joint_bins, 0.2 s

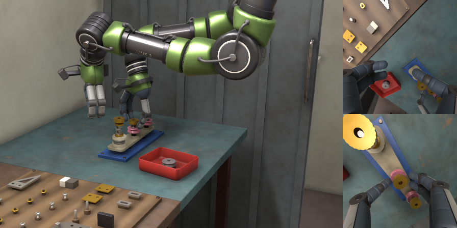R joints -19 28 53 21 -101 46, 566 -29 79, 17 -8 -98, 88 -43 18, 38, tips 0 -28 145, 12 27 147, -12 27 147. L joints 2 10 89 31 -74 128, 578 182 154, 0 0 -100, 67 -74 0, 46, tips 0 32 130, 12 -31 131, -12 -31 131. Torso joints 829. Base. Camera -99 1277 560, 37 -88 -30, -92 -39 2

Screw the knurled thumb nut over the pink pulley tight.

124 131 122 87 114 41 77 128 128 128 128 128 128 128 128 128 128 128 128 128 128 128 93 128 128 128 128 128 128 128 128 128 128 128 128 128
